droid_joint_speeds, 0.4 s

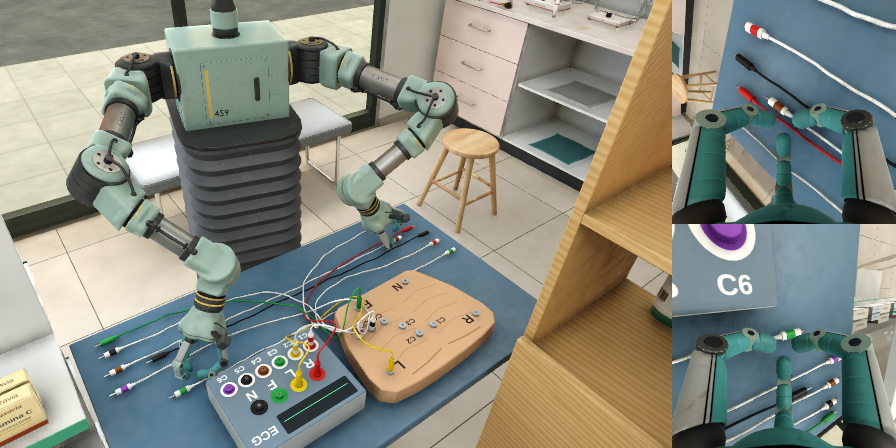R joints 85 22 -123 81 -147 82 -20, 618 -245 32, 37 -40 -84, -35 -90 27, 20, tips 0 -18 133, 16 9 132, -16 9 133. L joints 89 40 -134 120 -145 104 35, 343 348 34, -10 54 -84, 92 -27 -28, 22, tips 0 19 133, 16 -9 132, -16 -10 132. Torso joints 414. Base. Camera 1313 -240 929, -73 32 -61, 37 93 4

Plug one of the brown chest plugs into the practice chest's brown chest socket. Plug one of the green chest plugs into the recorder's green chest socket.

[-0.13, 0.07, 0.06, -0.20, 0.09, -0.36, -0.28, 0.86, 0.000, 0.000, 0.000, 0.000, 0.000, 0.000, 0.000, 0.000, 0.000, -0.13, 0.07, -0.06, -0.07, -0.15, -0.14, 0.00, 0.91, 0.000, -0.012, -0.003, -0.016, 0.006, -0.008, 0.014, 0.009, -0.007, 0.000, 0.000, 0.000, 0.000]
